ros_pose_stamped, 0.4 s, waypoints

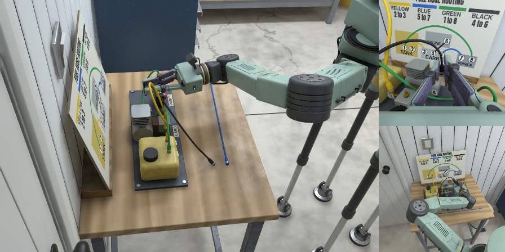R 777 -216 127, 99 -11 -9, -10 -99 11, 9. Base. Camera 1091 602 845, -34 -62 -70, -90 44 5
pose: {position: {x: 0.7771, y: -0.2156, z: 0.1270}, orientation: {x: 0.737, y: -0.001, z: 0.672, w: 0.073}}
gripper: {position: 0.0089}
base: {forward: 0.0000, left: 0.0000, turn_left: 0.000}

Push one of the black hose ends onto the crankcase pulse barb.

pose: {position: {x: 0.7954, y: -0.2080, z: 0.1170}, orientation: {x: 0.719, y: -0.031, z: 0.692, w: 0.060}}
gripper: {position: 0.0004}
base: {forward: 0.0000, left: -0.0002, turn_left: 0.000}
